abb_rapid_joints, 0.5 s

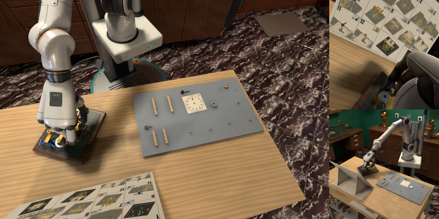R joints 44 10 114 8 22 -25, 515 -381 63, 0 0 -100, 81 -59 0, 14, tips 26 41 154, 25 89 156, 9 63 102, -14 59 90, -31 58 82. Torso joints 391. Base. Camera 870 -301 661, -38 30 -87, 55 83 5
MoveAbsJ [43.7,10.1,114.2,8.4,22.3,-25.2], vmax, fine, tool0;
g_MoveTo 14.1;
Set_thumb [25.9,40.6,154.4];
Set_index [25.0,89.2,156.2];
Set_middle [9.3,62.7,101.5];
Set_ring [-14.2,58.6,90.2];
Set_little [-30.8,57.7,81.8];
Set_torso [391.1];
Set_base [0.0,0.0,0.0];

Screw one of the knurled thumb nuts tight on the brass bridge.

MoveAbsJ [43.7,10.1,114.1,8.2,22.3,-25.1], vmax, fine, tool0;
g_MoveTo 1.6;
Set_thumb [10.1,49.7,154.5];
Set_index [39.3,80.1,155.9];
Set_middle [9.3,62.7,101.6];
Set_ring [-14.3,58.1,89.9];
Set_little [-30.2,57.8,81.3];
